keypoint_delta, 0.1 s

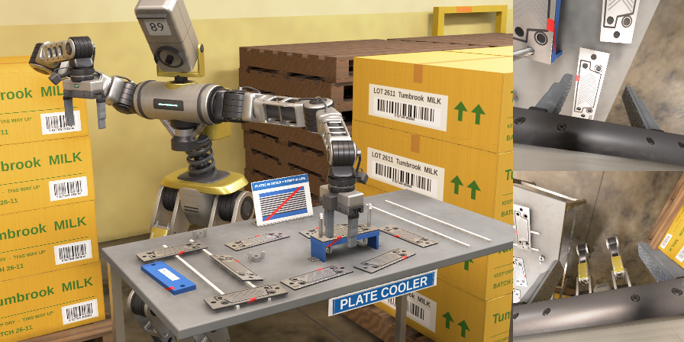R -487 330 1852, 0 100 0, -86 0 51, 110. L 194 563 1524, 0 100 1, 54 1 -84, 74. Base. Camera 658, 0 25 97, 100 2 0

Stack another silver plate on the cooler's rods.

R500500500500500500500500500 L467524475502499499501501498 B500500500
